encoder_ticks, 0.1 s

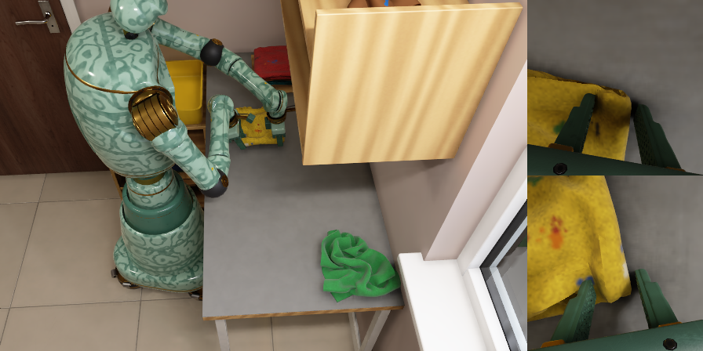R joints 27 14 -64 112 143 127 39, 359 -36 820, 33 -2 -94, -30 -95 -9, 42. L joints 67 -10 -86 53 82 -96 -102, 495 -70 820, 13 6 -99, -29 -95 -10, 41. Torso joints 357. Base. Camera 6 -1246 2193, 21 59 -78, 94 -34 0
2359,2209,1324,3327,3671,3489,2488,42,2811,1936,1065,2650,2984,961,884,41,357,0,0,2048

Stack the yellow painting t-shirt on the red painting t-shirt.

2359,2209,1325,3326,3673,3488,2488,39,2811,1934,1066,2646,2984,962,881,38,356,0,0,2048
